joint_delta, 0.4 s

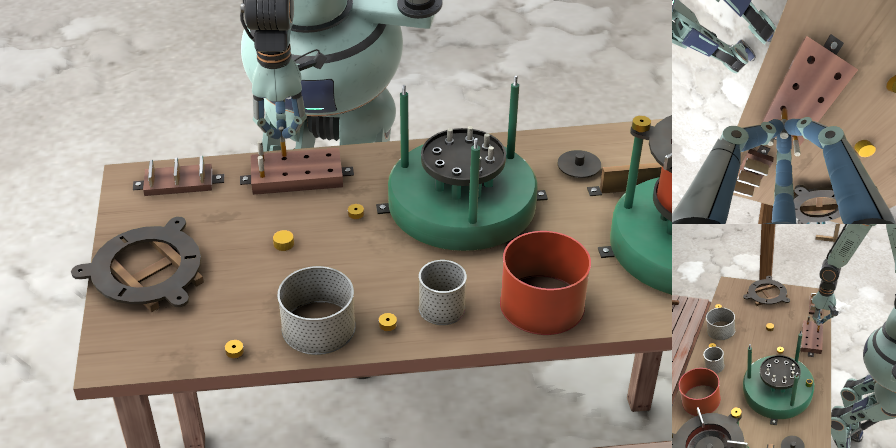R joints -8 13 142 -4 18 -7, 279 43 93, 0 0 -100, 95 32 0, 3, tips 0 -9 146, 9 5 146, -9 5 146. Torso joints 278. Base. Camera 1800 667 1289, -71 -25 -66, -29 96 -5

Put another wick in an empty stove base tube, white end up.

R446406441499657588501t500515492i481490487m519489487
